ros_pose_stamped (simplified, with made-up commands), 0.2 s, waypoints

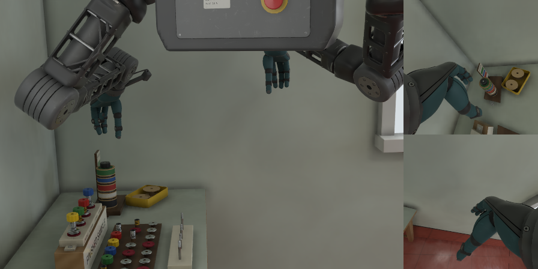R 525 74 367, 0 0 -100, 100 0 0, 96, tips 15 -12 123, 21 106 124, 4 106 125, -13 107 122. L 304 495 263, 0 -1 -100, -52 -86 1, 73, tips 15 -3 124, 24 -91 126, 7 -91 125, -10 -40 66. Base. Camera -1081 -275 591, 92 33 -21, 33 -94 -3
right_pose: {position: {x: 0.5248, y: 0.0741, z: 0.3674}, orientation: {x: 0.707, y: 0.707, z: 0.000, w: 0.000}}
right_gripper: {position: 0.0960}
right_thumb: {thumb_x: 0.0150, thumb_y: -0.0120, thumb_z: 0.1231}
right_index: {index_x: 0.0211, index_y: 0.1056, index_z: 0.1242}
right_middle: {middle_x: 0.0040, middle_y: 0.1063, middle_z: 0.1253}
right_ring: {ring_x: -0.0125, ring_y: 0.1067, ring_z: 0.1216}
left_pose: {position: {x: 0.3038, y: 0.4948, z: 0.2631}, orientation: {x: 0.963, y: -0.268, z: -0.001, w: 0.004}}
left_gripper: {position: 0.0730}
left_thumb: {thumb_x: 0.0152, thumb_y: -0.0027, thumb_z: 0.1241}
left_index: {index_x: 0.0242, index_y: -0.0910, index_z: 0.1255}
left_middle: {middle_x: 0.0066, middle_y: -0.0905, middle_z: 0.1250}
left_ring: {ring_x: -0.0098, ring_y: -0.0403, ring_z: 0.0657}
base: {forward: 0.0000, left: 0.0000, turn_left: 0.000}

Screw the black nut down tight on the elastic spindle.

finished: true
